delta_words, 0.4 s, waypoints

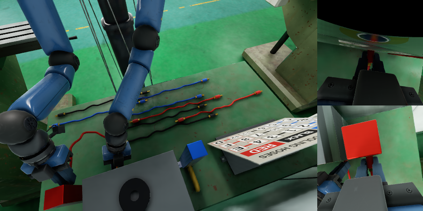R -298 482 17, 14 89 -43, -96 1 -29, 15. L -185 604 53, -14 82 -55, -90 -34 -27, 15. Base. Camera 667, -3 87 50, 100 4 0

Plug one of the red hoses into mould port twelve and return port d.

R right 1 up 6 near 5 tipnear 1 close 15 L right 2 up 8 near 7 tipnear 1 close 15 B500500500
